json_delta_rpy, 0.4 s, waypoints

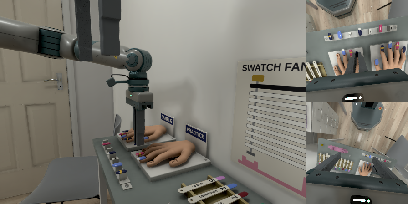R 513 -103 322, 0 0 -100, 0 100 0, 128. L 694 87 64, 0 0 -100, 14 99 0, 10. Camera 426 -408 288, 54 83 -17, 84 -55 0

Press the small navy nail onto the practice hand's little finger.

{"right": {"position": {"x": -0.6, "y": 0.1, "z": 0.3}, "rotation": {"roll": 0.0, "pitch": 0.1, "yaw": 0.0}}, "left": {"position": {"x": 19.6, "y": 2.0, "z": -16.0}, "rotation": {"roll": -0.2, "pitch": -0.6, "yaw": 0.0}, "grip": 0.05}}
